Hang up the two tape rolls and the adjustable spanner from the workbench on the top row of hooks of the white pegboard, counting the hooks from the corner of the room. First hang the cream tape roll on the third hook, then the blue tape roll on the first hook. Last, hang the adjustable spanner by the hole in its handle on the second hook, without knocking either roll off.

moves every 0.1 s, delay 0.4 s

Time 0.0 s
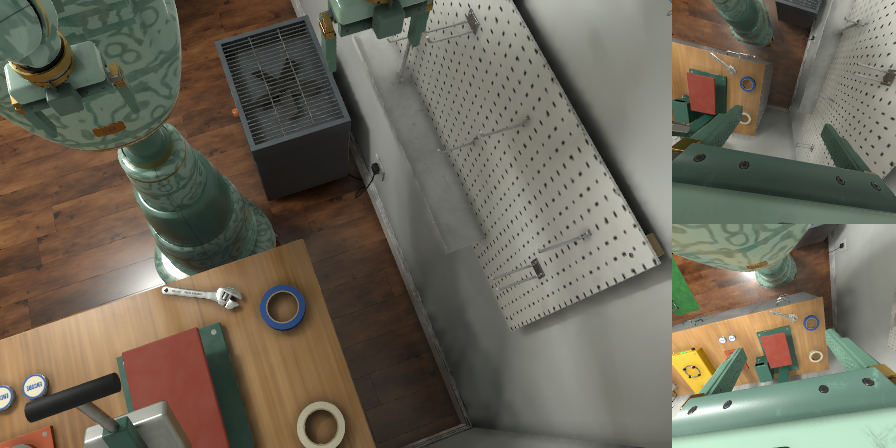C571 R409676352500600501594500533110e345636323 L510660368500600501594500534110e440602389

hold
R496503500501501500500 L500500499
R492509499502503499500 L500501497500501499500
R483521496505508498500 L500502493500503498500
R472534493508513497500 L501503489501505497500
R464544491511516496500 L501505483501507496500
R459550490512518496500 L502507479501508495460
R457554491512520498500 L504508476501510494460
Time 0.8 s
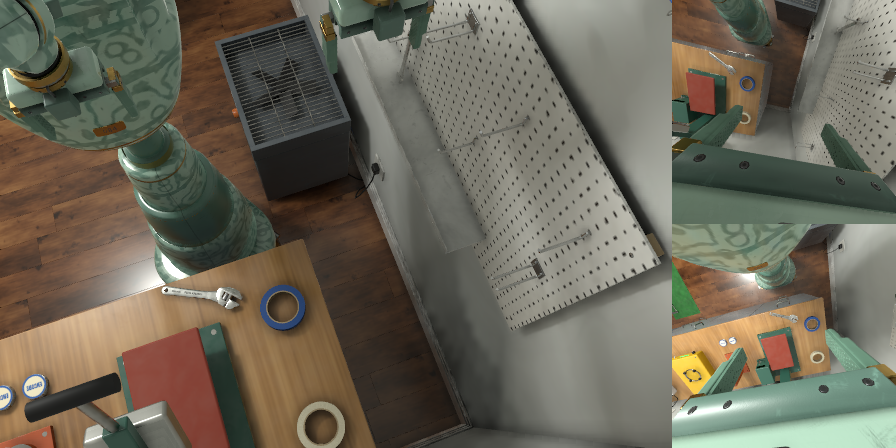C571 R407679352501600503595498530110e343638322 L510660367501600501594499533110e440603388

R458554493511520499500e439557500 L505509474501511493460e498508490
R459554494510521499500 L506509474501512492478
R459555494510521500500 L505510474501512493500
R458556493510521500500 L505509472501511493500
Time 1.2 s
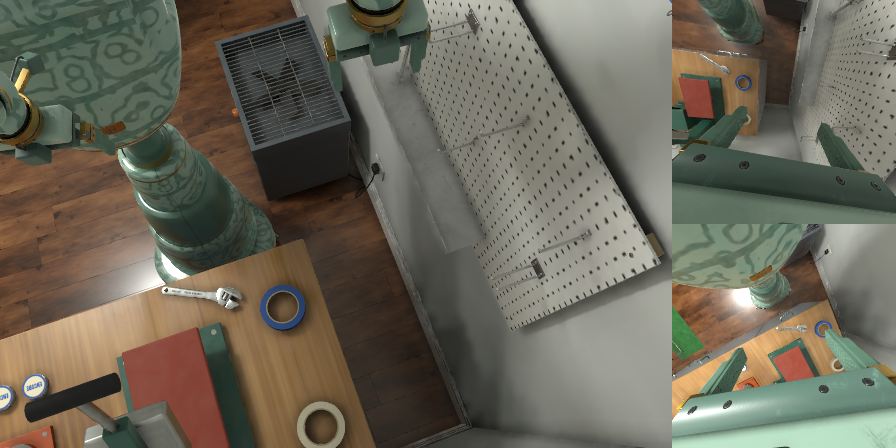C571 R391699348509598518599490504110e324658313 L512663359507600502597493522083e440605385

R459556493509521501500 L505510471501511493500
R460556494508521501500 L505510472501512492500
R460557495507522501500 L506510472500512492500e499509491
R460556496507522502500 L506509473500511493500e501508492
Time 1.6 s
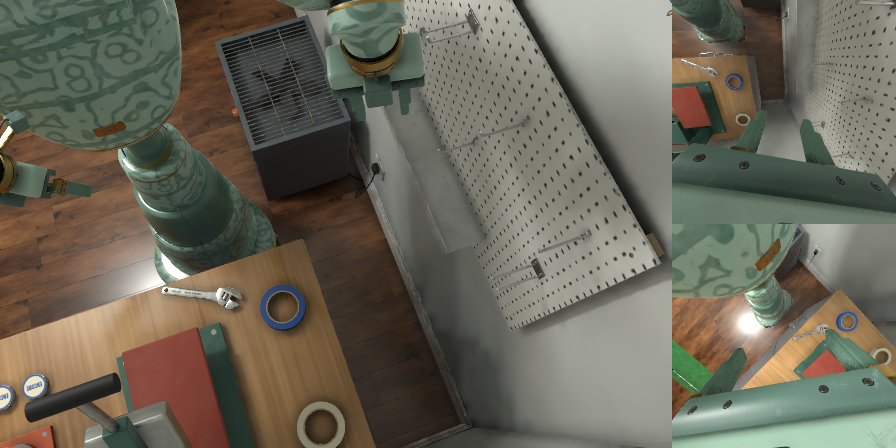C571 R374723345517594529596491472110e297680316 L514667348517598502598483505048e439609380

R459557496507522502500 L505509473501511493500e502510490
R460558495506522502500 L506509472501512493500
R461558495504522502500 L505510471501512493500
R462558496504522502500 L505510471501512493500
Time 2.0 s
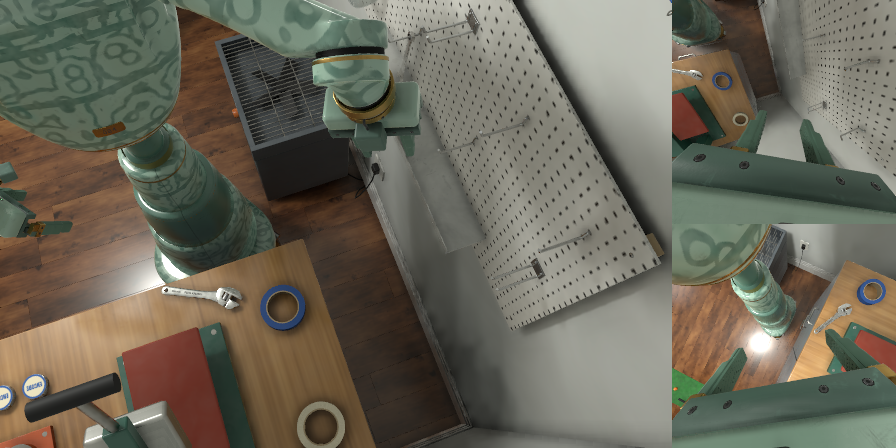C571 R356748342527591533582497442110e273690332 L516672335528596499595472488048e439614374

R461559497504523502500 L505509471501512492500
R461558497503523502500 L506509472501511492500
R462558498502524502500 L506509472501511493500
R462559498502524501500 L505509473501511493500
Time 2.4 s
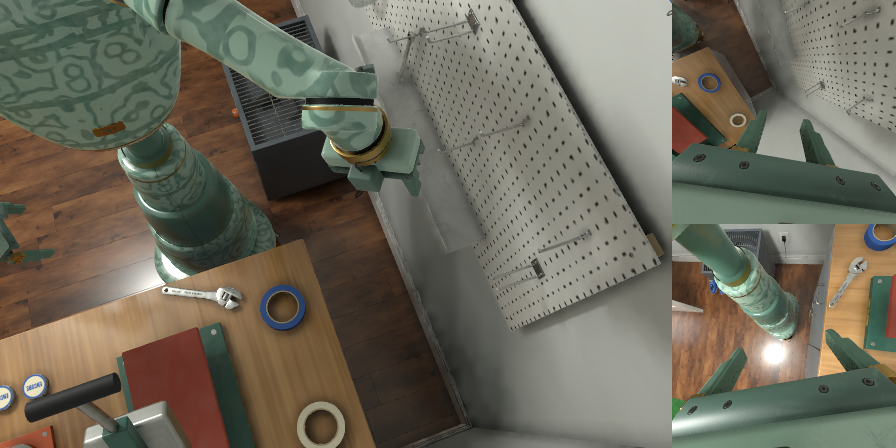C571 R339773340535589531558506419110e260692345 L518676323537593496588464471048e440619370

R463559498501524501500 L505508475500510494500e506511494
R464556498500523501500 L504506478500509495500e507509496
R468551498499521501500 L503505483500507495500
R474541499499516501500 L502504488500505496500
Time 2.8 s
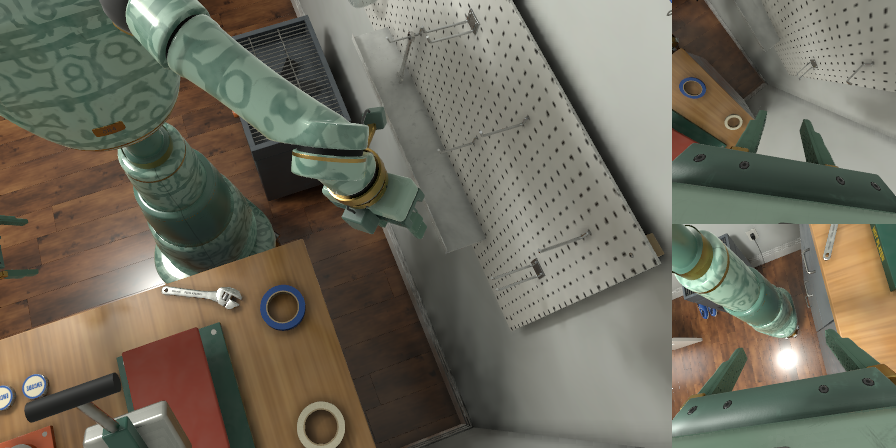C571 R322799339542588522527511404110e257696352 L521681310545589491578456456048e442626365

R483527500499511501500 L501502493500503498500
R492514500499506500500 L501500496500502499500
hold
hold
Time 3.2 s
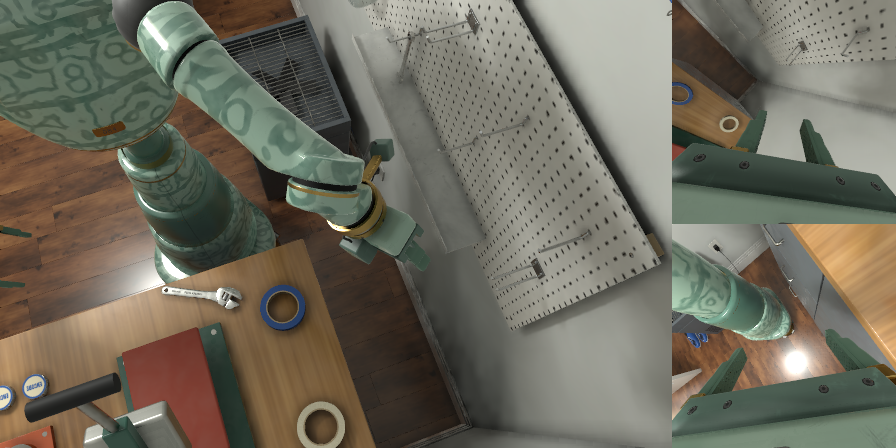C571 R306822339545589509495512401110e260708359 L522684302551585486568450446048e444631362

R501499500500500500500
hold
R500500500 L500500501
hold
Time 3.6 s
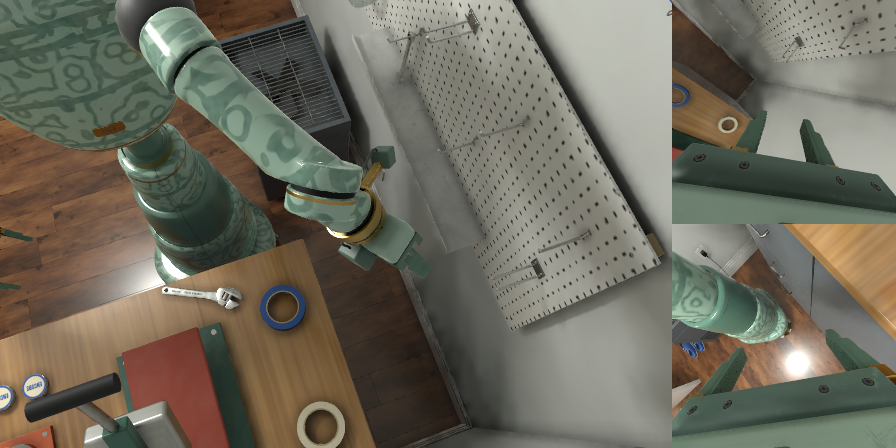C571 R303827339546589504487511401110e262713363 L522684300551584485566450445048e445632362

Le496507496
Le492514492
Le491518490
L500500500e492519490
Le492521491
Le495520492
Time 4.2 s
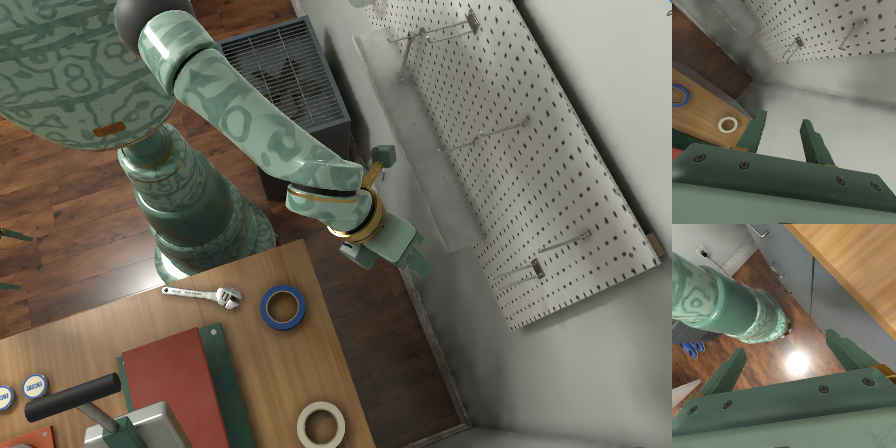C571 R303827339546589504487511401110e262713363 L523684300551584485566450445048e444633361

L500500501e497522492
Le499524492
Le501524493
Le503522495
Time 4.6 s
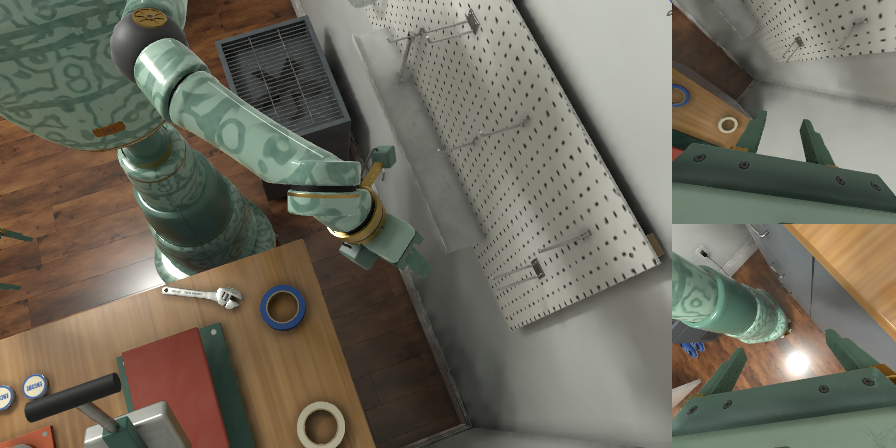C571 R303827338546589504487511401110e262713363 L522684300551584485566449445048e441641357

L501500501e506524495
Le508524496
L501500501e508524498
L501500501500499500500e513524499
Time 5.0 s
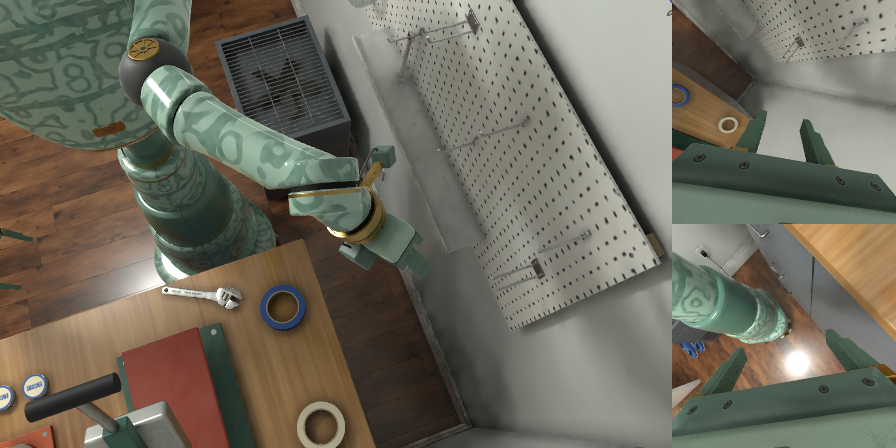C571 R303827339546589504487511401110e262713363 L522684300551584484566449445048e440651354

Le515522500
Re500500500 Le515520502
Le515519503
Le518520505
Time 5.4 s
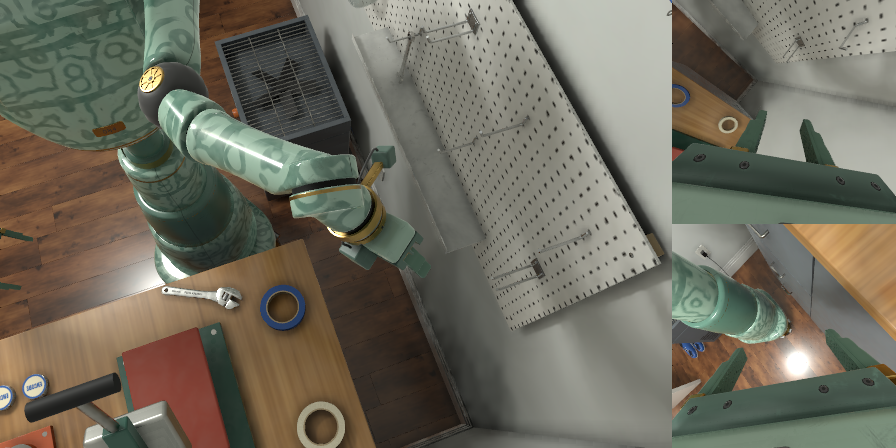C571 R303827339546589505487512401110e262713363 L522684300551584484566449445048e442661353

Le521518506
L501500501e522514506
L501500501e515509505
hold
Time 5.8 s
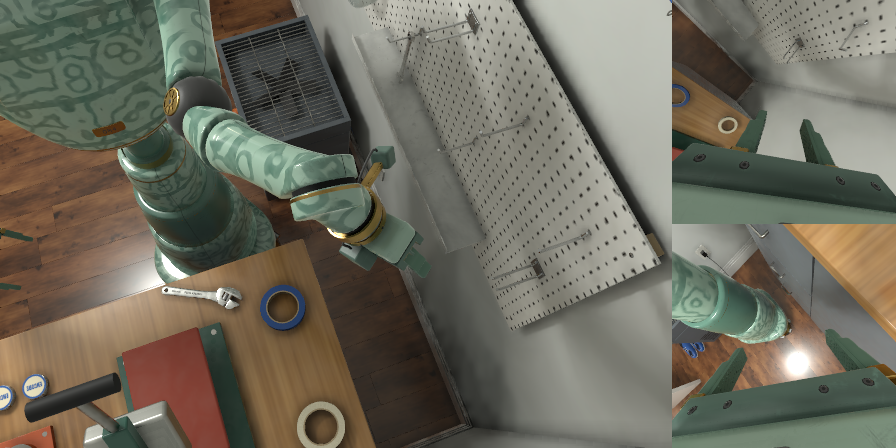C571 R303827339546589504487511401110e262713363 L522684300552584485566450445048e449670353

hold
hold
hold
R501502500e500502499 L500501501e499501500
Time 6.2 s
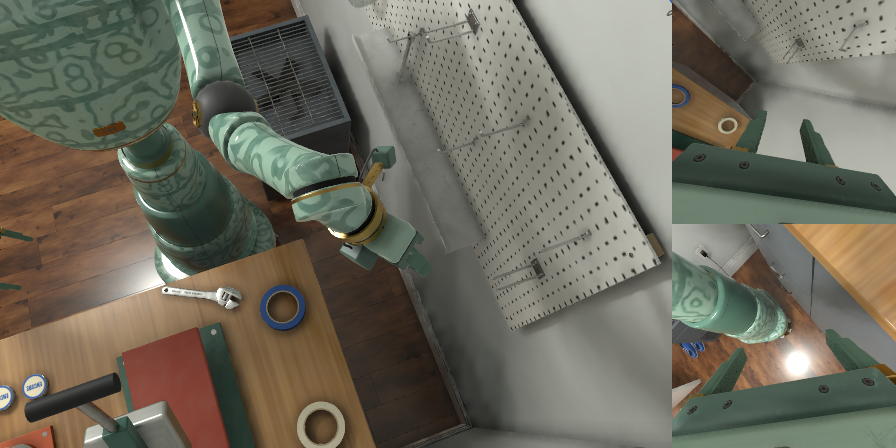C571 R303827339546589504487511401110e262713363 L522684300552584485566450444048e457676356

R501505500e500505499 L500505501e498504499
R500509500e499509500 L500509500e498508499
R499512500e499513501 L500512500e498511499
R500515500e499516501 L500516500e498514499
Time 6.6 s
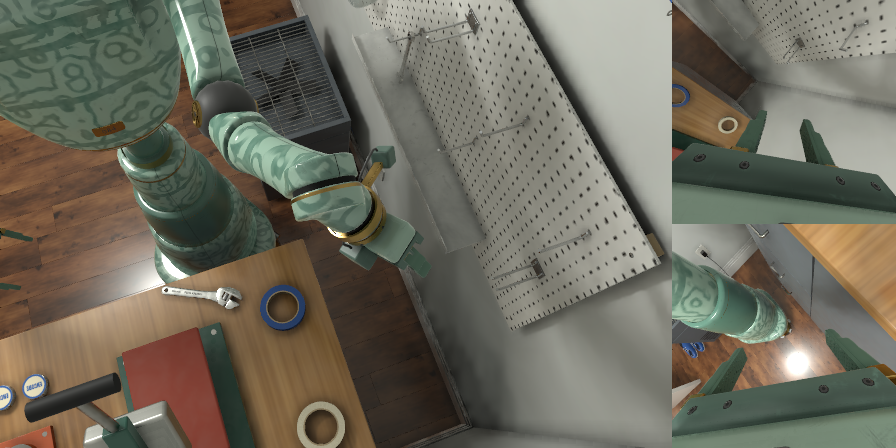C571 R303827339546589505487511401110e262713363 L522684300551584485566450445048e457676356

R500518500e500519501 L500518501e498517499
R500521501e501522501 L500521501e497520499
R500525501e503525502 L500525501e497523499
R500524501e503525502 L500524500e498522499
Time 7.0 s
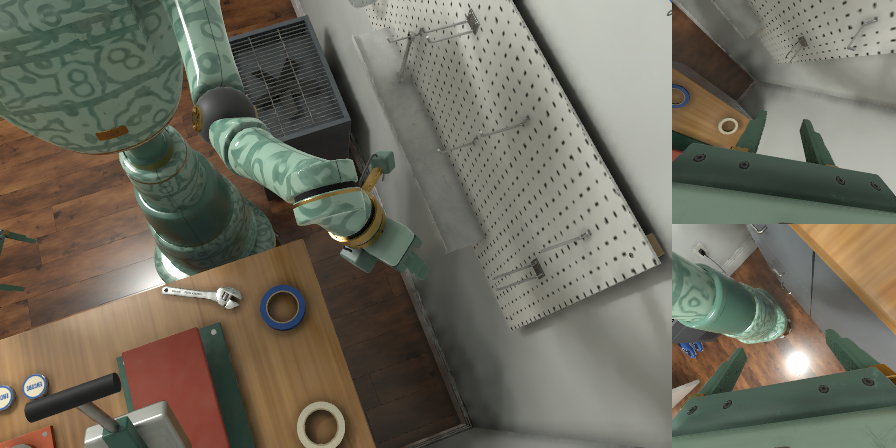C571 R303832338546589504487511401110e262717363 L522689300551584485566450445048e456680355

R499521500e501521501 L500521500e498520499
R500519500e499519500 L500519500e499519499
R500521500e500521500 L500520501e499520499
R500520500e499520500 L500520501e499520499
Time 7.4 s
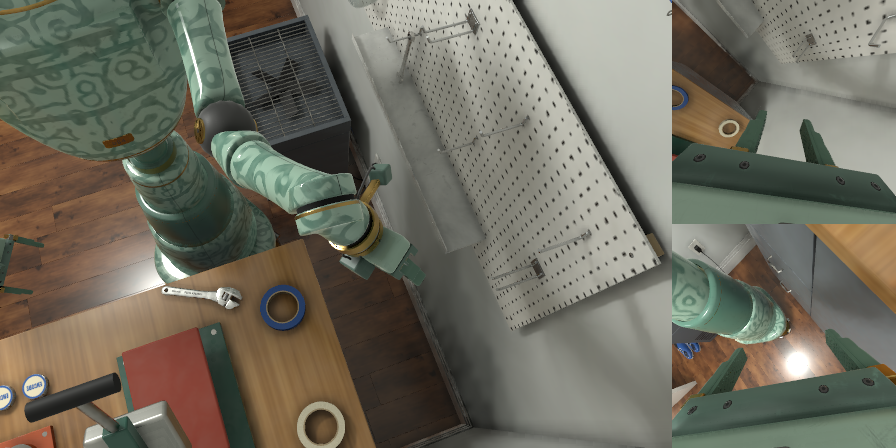C571 R303840338546589505488512401110e263727364 L522697300551584485566450445048e455689355

R500521500e500522500 L500522500e499521499
R500520500e499521500 L500521500e499521499
R500521501e499521500 L500521500e499521499
R500521500e500522500 L500521501e499522498
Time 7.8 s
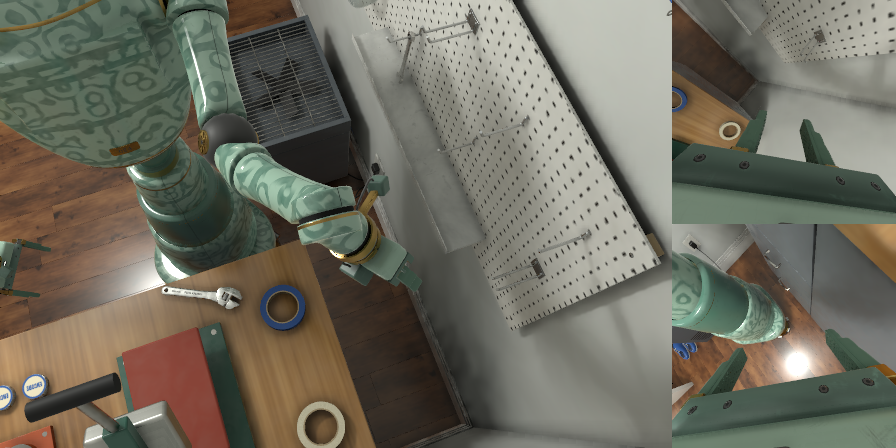C571 R303851338546589505487512401110e263736364 L522708300551584485566450445048e454697355

R500520500e500521500 L500520501e499521498
R500520500e499520500 L500520501e499520498
R500521501e500521500 L500521500e499521498
R499521501e500521500 L500521500e500521498
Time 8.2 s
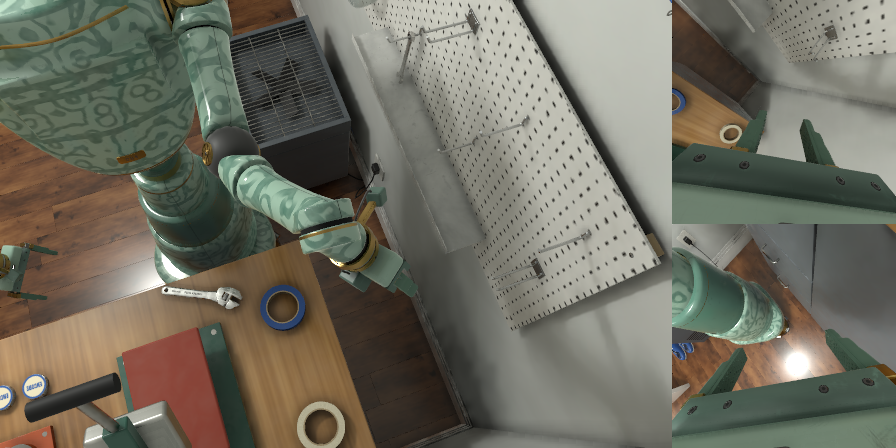C571 R303860339546589505488512401110e263745364 L522717300551584485566450445048e453707354

R499520501e500520499 L500520500e500520498
R500520501e500520499 L500520500e499521498
R500519500e500520499 L500519501e499520498
R500518500e499518499 L500518501e499519498
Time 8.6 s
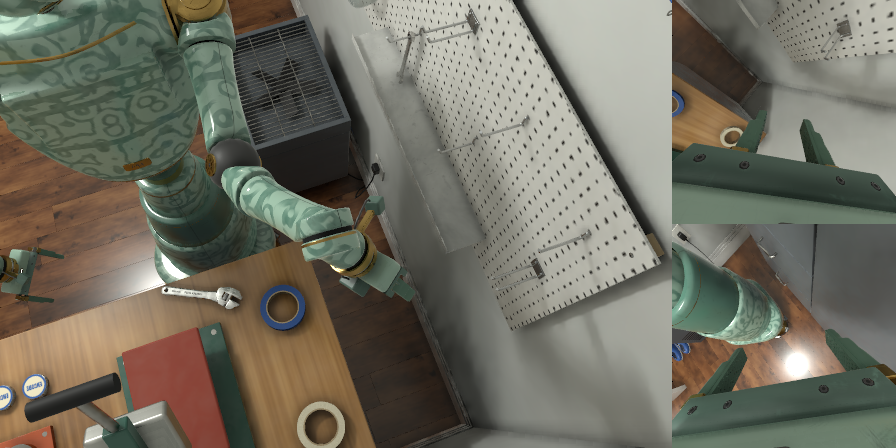C571 R303869339546589505488512401110e263754364 L522726300551584485566450445048e453716353

R500518500e499518499 L500518500e499519497
R500518500e499519499 L500519500e500520497
R500519501e499520500 L500520501e500521497
R500519500e499519499 L500519501e499520497
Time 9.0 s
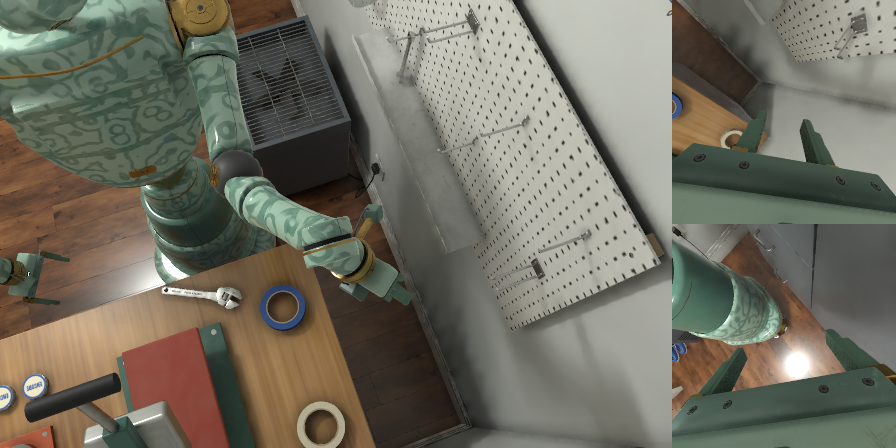C571 R303878339546589505488512401110e263763364 L523735300552584485566449445048e452725352

R500521500e500521499 L500520500e499521497
R500520500e499520499 L500520500e499522496
R500520501e499520499 L500521500e499522496
R500520500e500520499 L500521500e499522496
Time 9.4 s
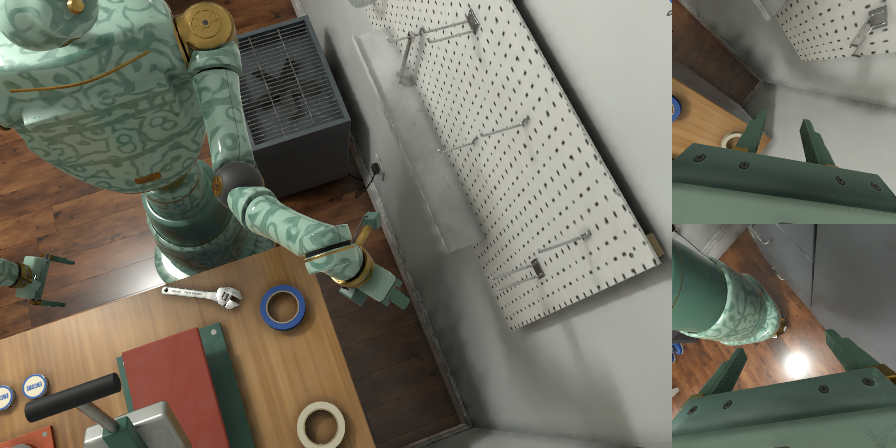C571 R303886339546589505488512401110e263771363 L523743300551584485566450445048e452734351

R500521500e501521499 L499521501e499523496
R500520500e500519498 L500520501e499521496
R500518500e499518498 L500518500e499519496
R500518501e499518499 L500518500e499520496
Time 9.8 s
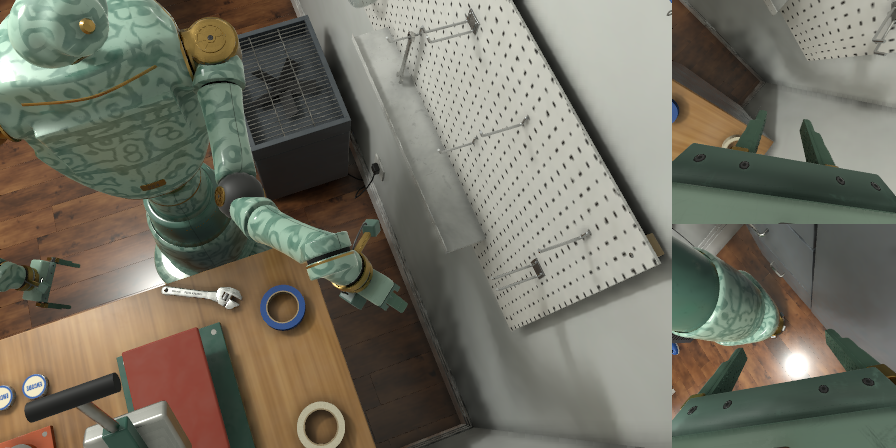C571 R303895339546589505488512401110e262779363 L523752300552584485566449445048e451744350

R500520501e500520499 L500520501e499521496
R500519500e500519499 L500519501e499520495
R500518500e499518498 L500518500e499520495
R499519500e499518498 L500519500e499521495
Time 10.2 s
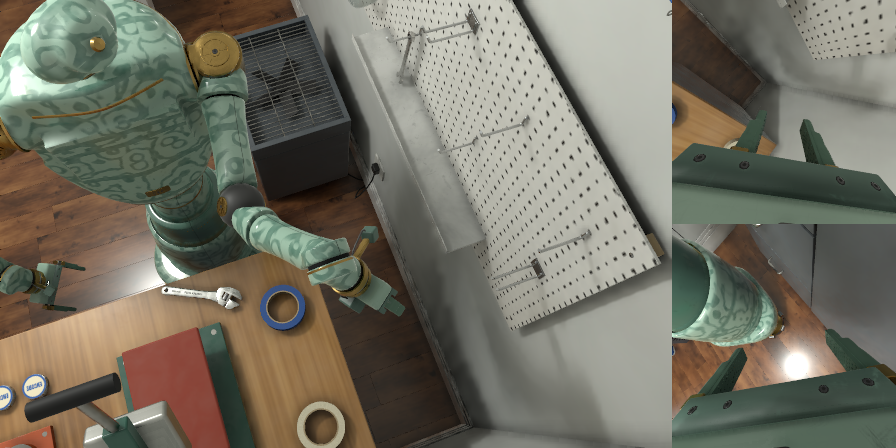C571 R303903339546589505487512401110e263788362 L522761300551584485566450445048e450753348

R500519500e500519499 L500520501e499522495
R500519500e500519499 L500518501e498520495
R501517501e499517498 L500516501e499519494
R500514500e496514497 L499513501e499517494
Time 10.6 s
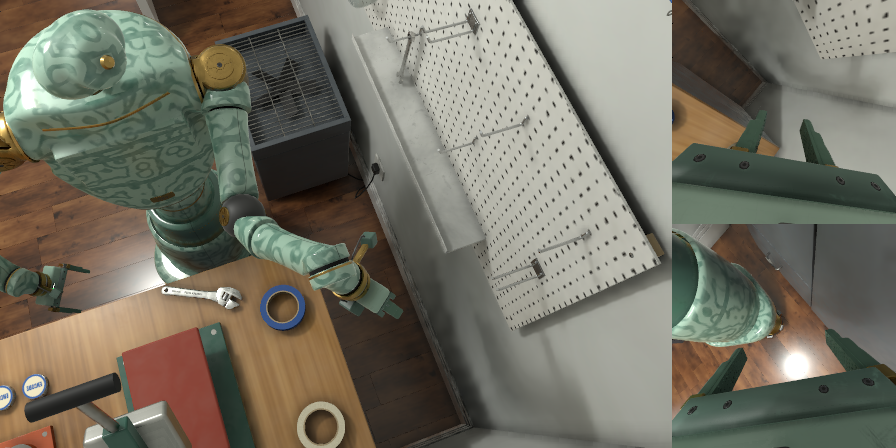C571 R303911339546589505488512401110e263796362 L523769300552584485566449445048e450762346

R500510499e496510497 L499509501e499513494
R500506500e498507499 L500506501e499507497
R500503500e500504501 Le500502499
hold
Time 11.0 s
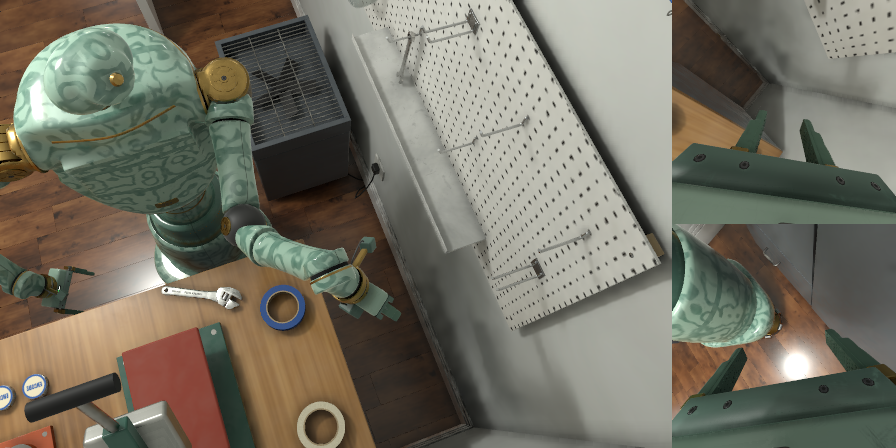C571 R303919339546589505488512401110e262804361 L523776300552584485566449445048e449771344

hold
L500501500
hold
hold
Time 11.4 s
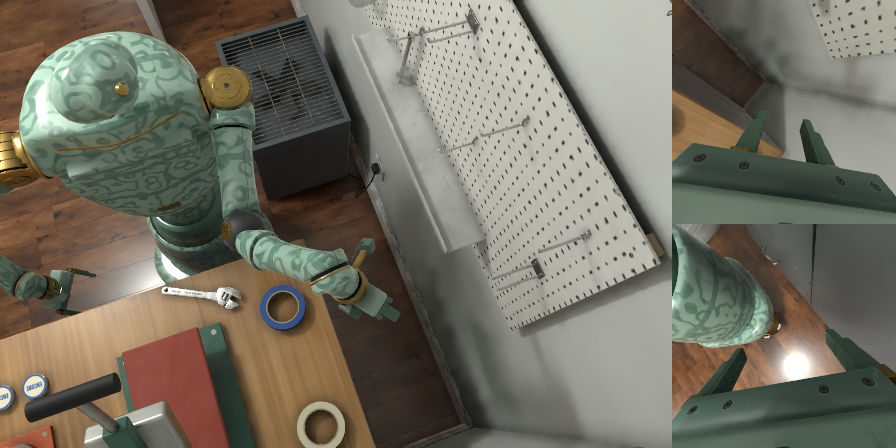C571 R303922338546589505488511401110e261807360 L522778300552584485566449445048e448775342

L503504497500501498500e505508502
L508509491499503495500e511518505
L516520482500506488500e513529508
L522530473502509482500
L520535468504513479500
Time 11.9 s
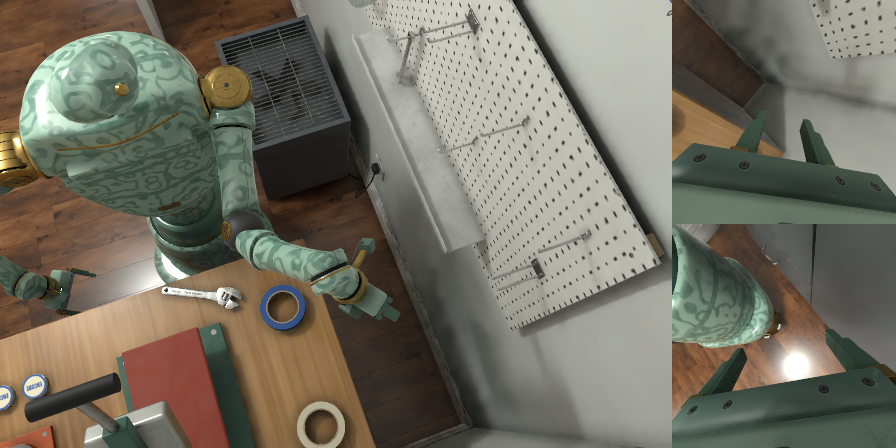C571 R303922338546589505488512401110e262807361 L522778300552584485566449445048e448775342

L514535466506517479500
L506533468508519481500
L499531470510520482500
L493528472512520484500
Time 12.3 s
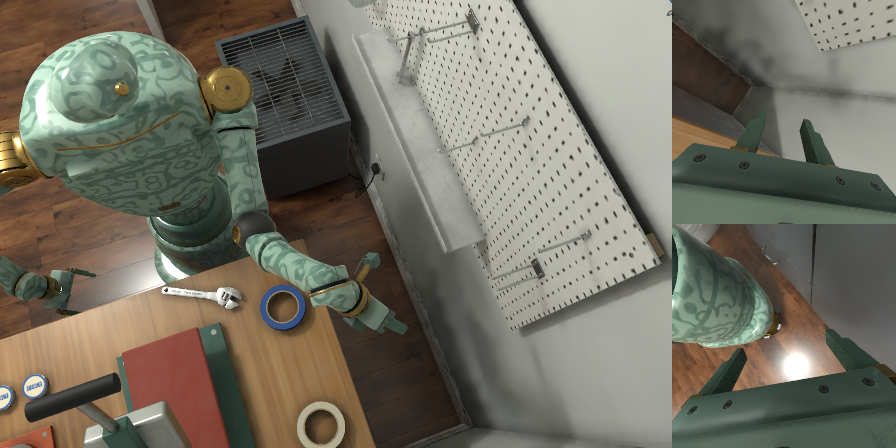C571 R303922338546589505488512401110e262807360 L528786293563575481553441439048e453786346

L487526474513521485500
L483524476513523487500
L480522477513523489500
L477520479513523490500
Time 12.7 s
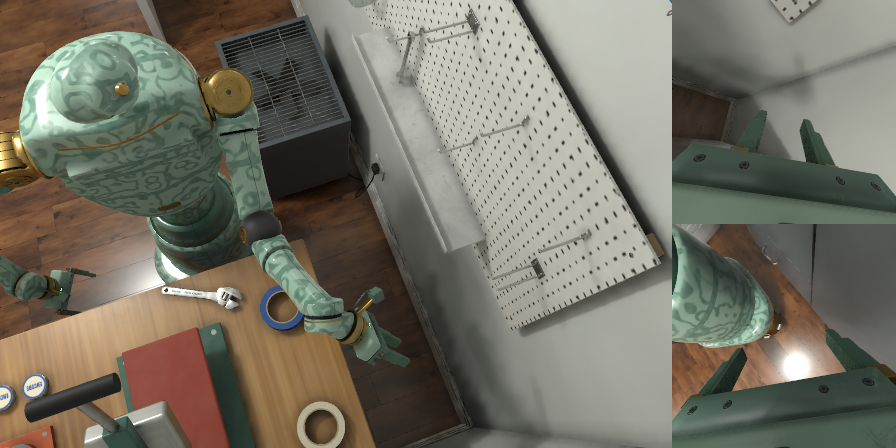C571 R303922338546589505488512401110e262807360 L532801279575559471517439423048e454797350

L474519480514523491500
L472518482514524491500
L471517483513524492500
L469517484512524494500
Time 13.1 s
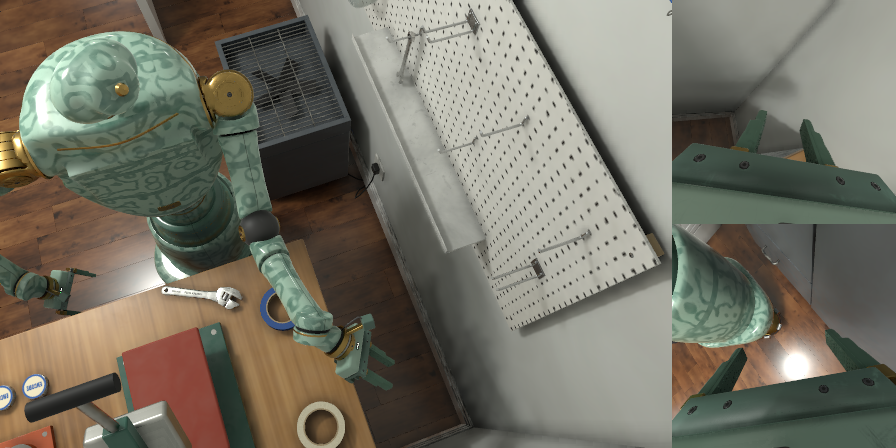C571 R303922338546589505488512401110e262807360 L525811269574551457480455413048e452803353

L467516484512525494500e501507505
L467514486512524495500
L468513488511523496500
L475510491508518497500
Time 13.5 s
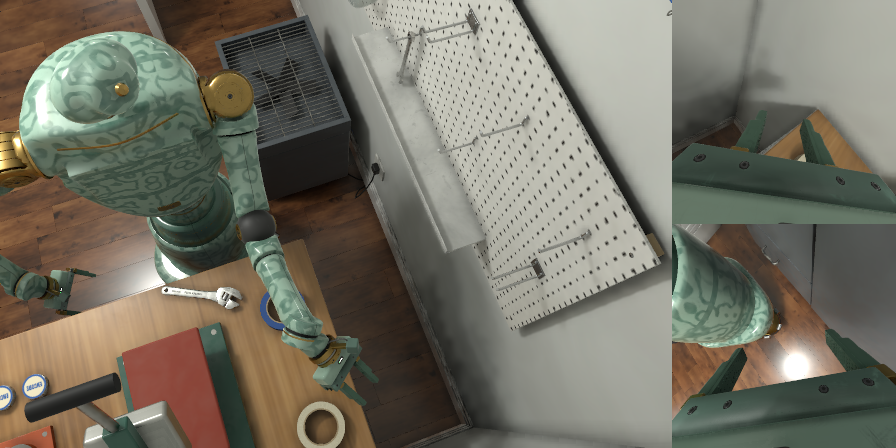C571 R303922338546589505488512401110e262807360 L513819261564552443446478419048e450807355

L483507495506512498500
L491503498503507500500
L496501499501503500500
L499500500500501500500
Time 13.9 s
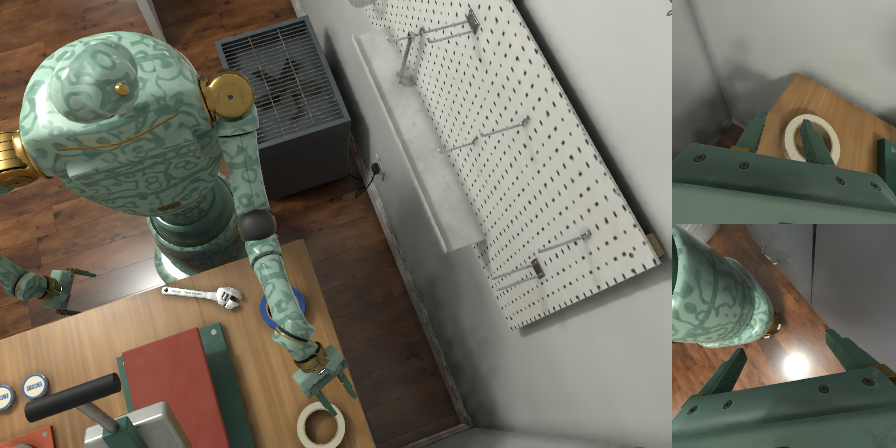C571 R303922338546589505488512401110e262807360 L499826254546559433420495441048e450809357

hold
hold
hold
hold
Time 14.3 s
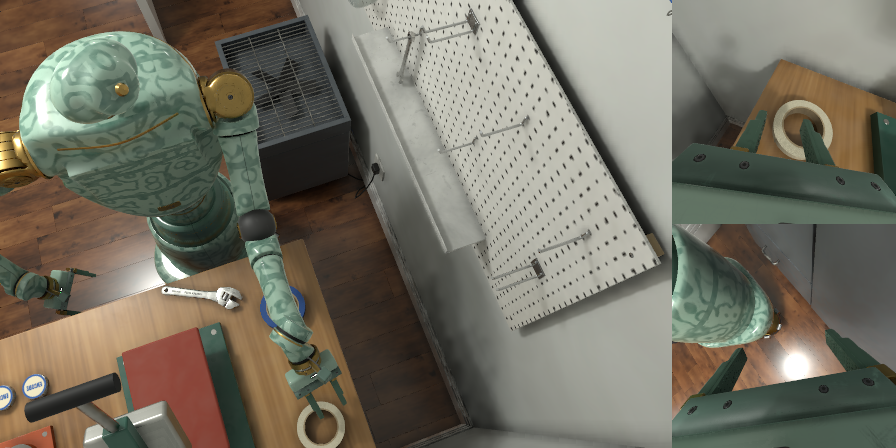C571 R303922338546589505488512401110e262807360 L494828253539562431413500451048e450809357

L502505499
L505511496
L507519493
L508524490
L507523490
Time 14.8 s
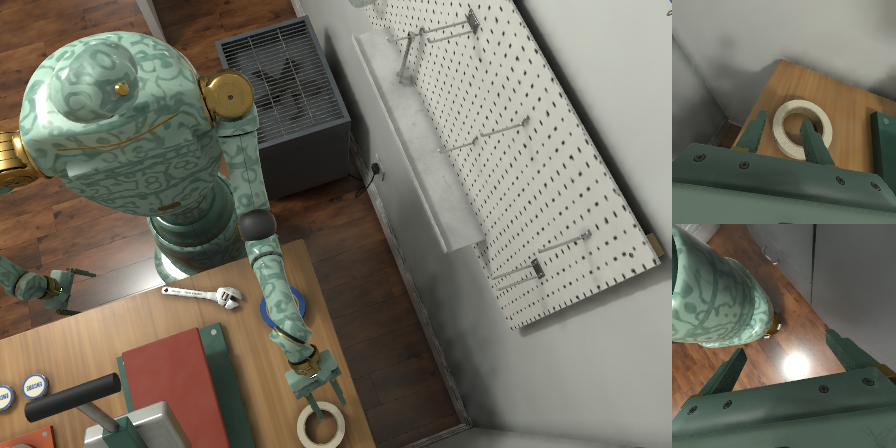C571 R303922338546589505488512401110e262807360 L494828253539561431413500451048e450809357

L505519492
L503513495
L502507497
hold
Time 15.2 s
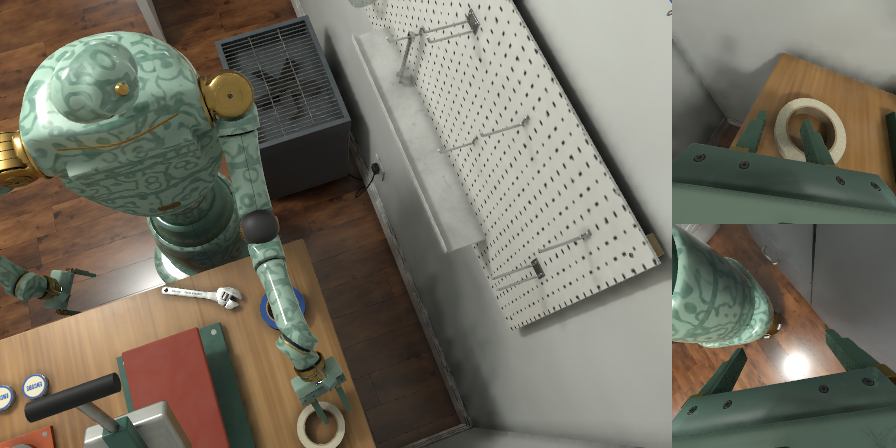C571 R303922338546589505488512401110e262807360 L497837249539562431413500451048e452807355

hold
hold
L500500501501500500460
L500500500501500500460
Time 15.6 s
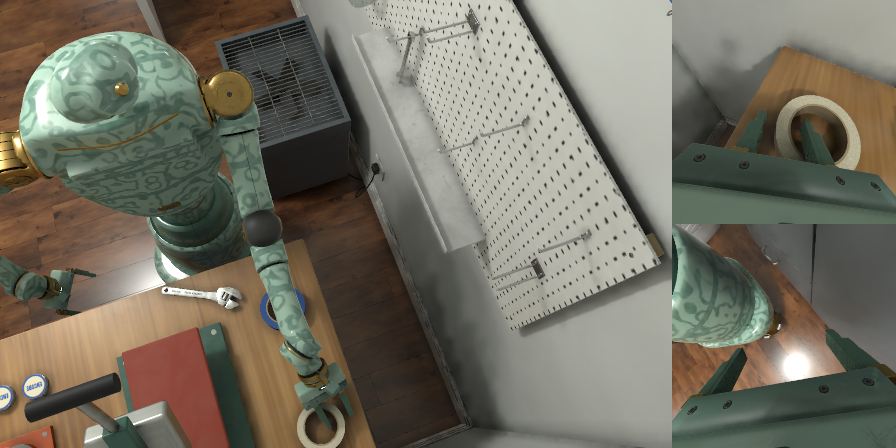C571 R303922338546589505488512401110e262807361 L498842247539562431413500451048e454802353

L500500500500500500460
L500500501500500500479
hold
hold
L500496500
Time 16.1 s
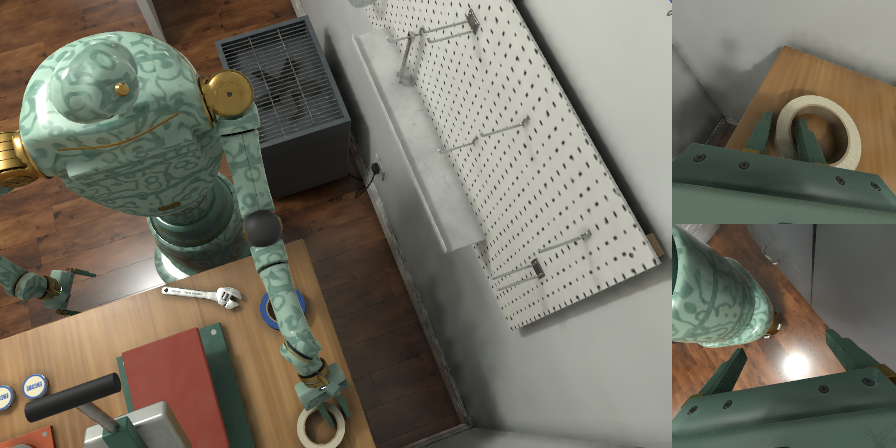C571 R303922338546589505488512401110e262807361 L499842247539562432413500451033e454801353

L500490500
L500479500
L500468501
L500465501
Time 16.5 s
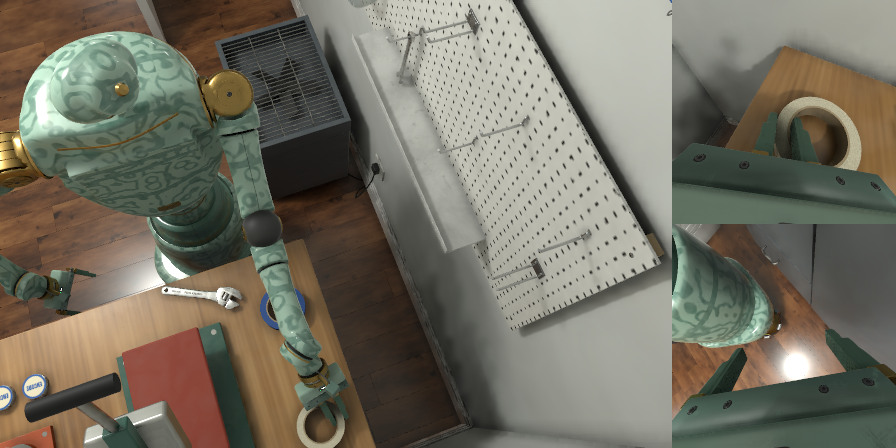C571 R303922338546589505488512401110e262807360 L499842247539562432413500451020e454802353

L500473501
L500485500
L500493500
hold
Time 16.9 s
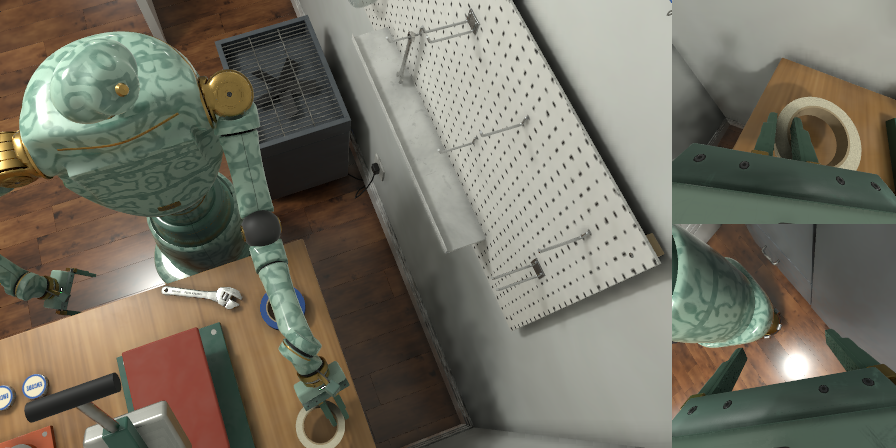C571 R303922338546589505488512401110e262807360 L499832247539562432413500451020e454802353

hold
hold
L503493502500498499500
L508485503500496496500
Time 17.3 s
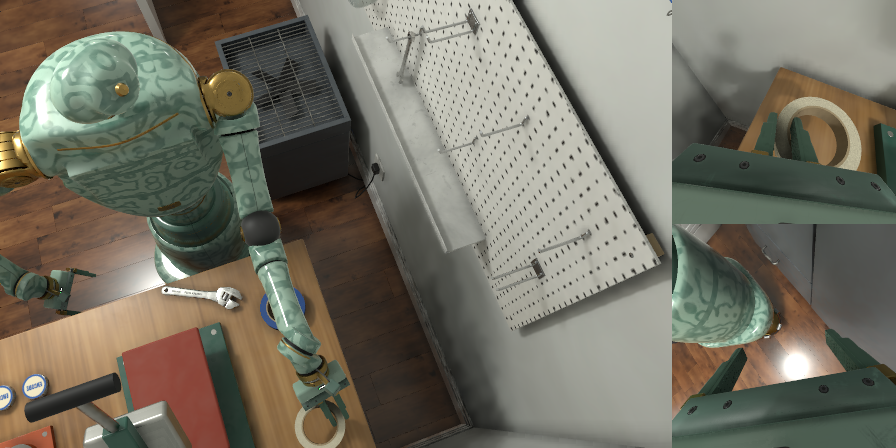C571 R303922338546589505488512401110e262807360 L499827247539562432413500451020e453801352

L516471506501491493500
L523459511502486490500e506487495
L527447517501482488500
L529441522500480487500
L528440526498478488500
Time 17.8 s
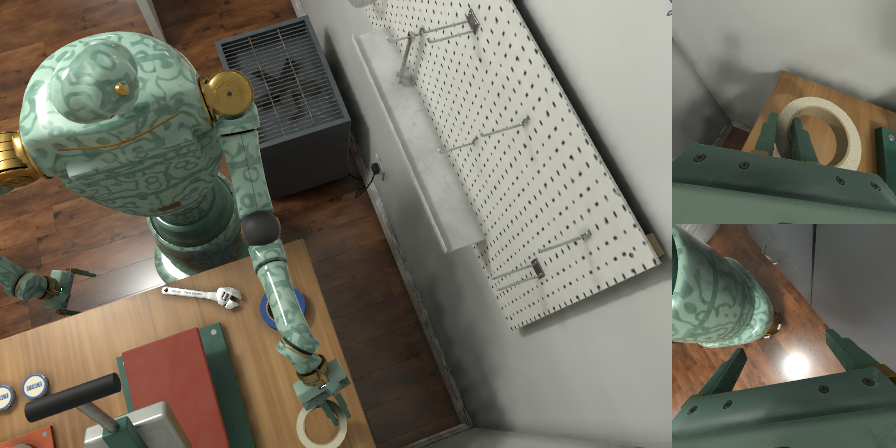C571 R303922338546589505488512401110e262807360 L500824248542561433414503449020e453800352

L526439531497477489500
L523440535495476490500
L521439538494476490500
L518442540492476491500e509482497
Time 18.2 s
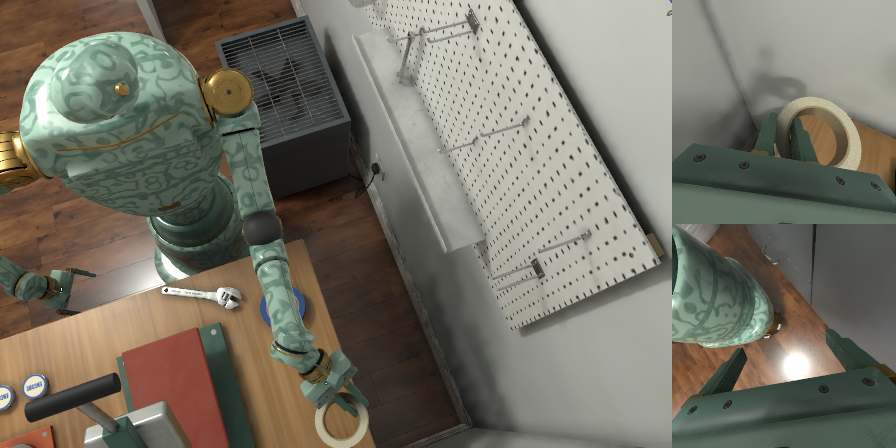C571 R303922338546589505488512401110e261807360 L511803254566553447430517430020e456794349

L516444543490476491500e510483498
L513445546489476491500e509484498
L511446549488476491500
L508450549487476491500
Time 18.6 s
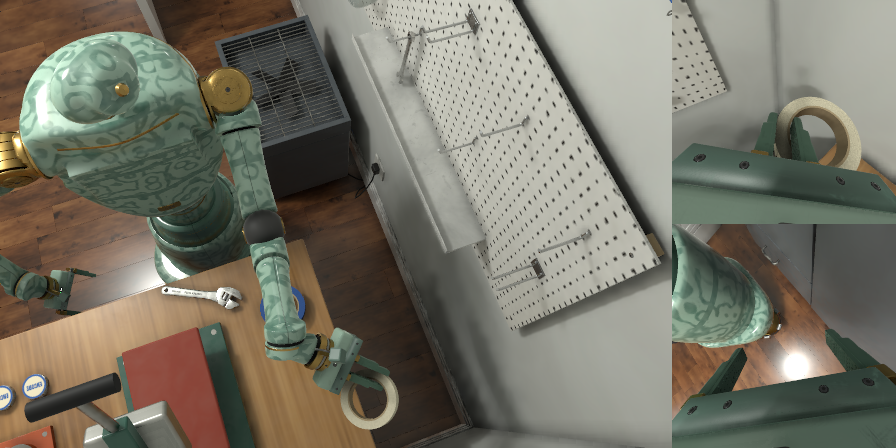C571 R303922338546589505488512401110e261807360 L520781266585541467457520412020e458787347

L506452550486477491500
L504456550485478491500
L502459551484478490500
L501462551483479490500
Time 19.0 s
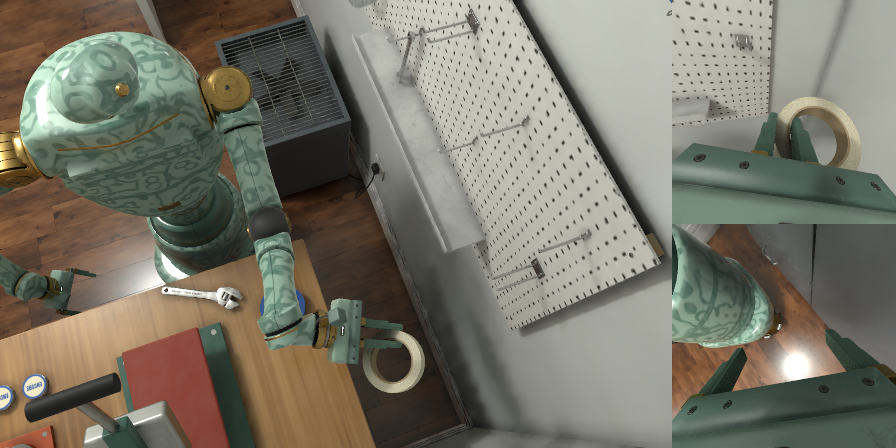C571 R303922338546589505488512401110e261807360 L527754286597524498496508400020e461780346

L500465551483480490500
L499468551483480489500
L497471550482480488500
L497474549482481487500
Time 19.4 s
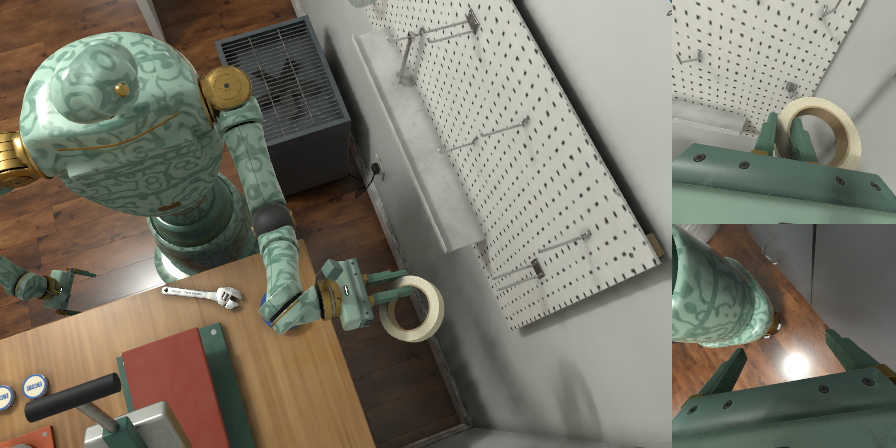C571 R303922338546589505488512401110e261807360 L529735307596513525527484405020e464775346

L497476549482481487500
L497479549483482487500
L496482548483483486500e517493508
L495485547483483485500e518494509
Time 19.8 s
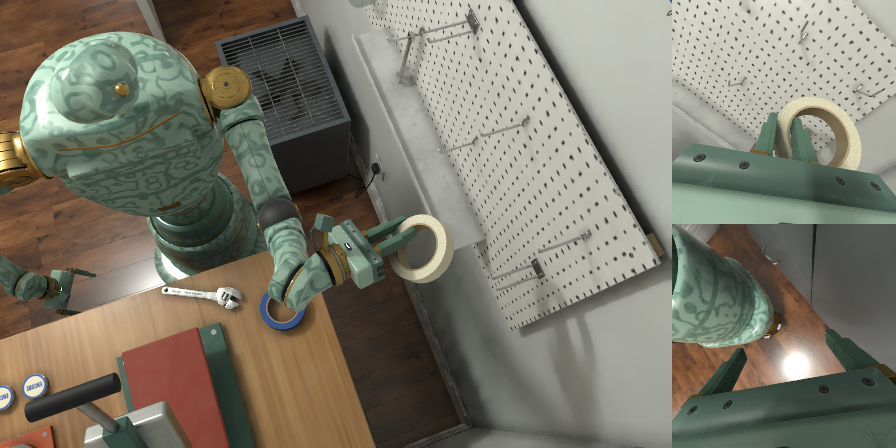C571 R303922338546589505488512401110e261807360 L529721328587508549547456424020e468770347

L496487547483483485500
L496490546483483485500
L495492545483484484500
L495494544484484483500
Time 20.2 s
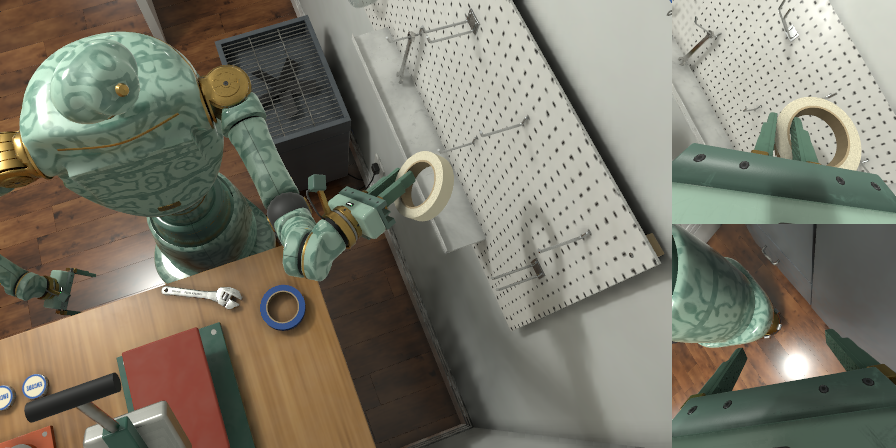C571 R303922338546589505488512401110e261807360 L527712348573507568552429452020e474767350

L496496543485484484500
L496498542485484483500
L495500541485484483500e513497511
L495502536487485484500e511497509
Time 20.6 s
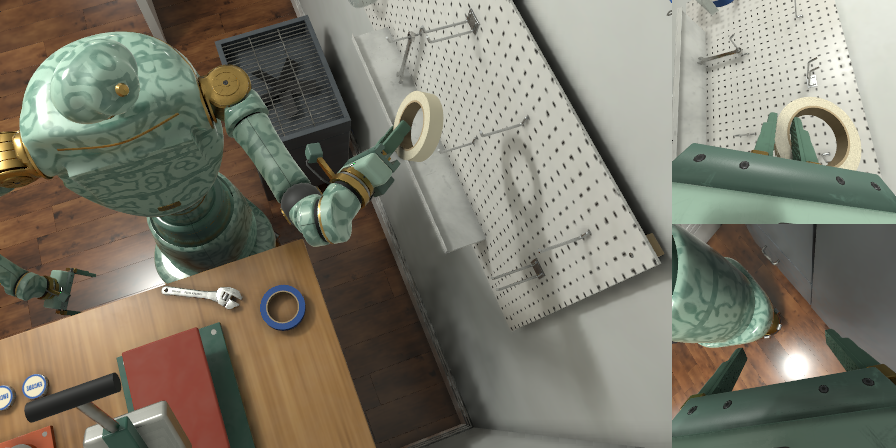C571 R303922338546589505488512401110e261807360 L525708368557512581540410485020e481764354

L496503530489488487500
L497503521493492490500
L498501512496495494500
L499500505498497498500
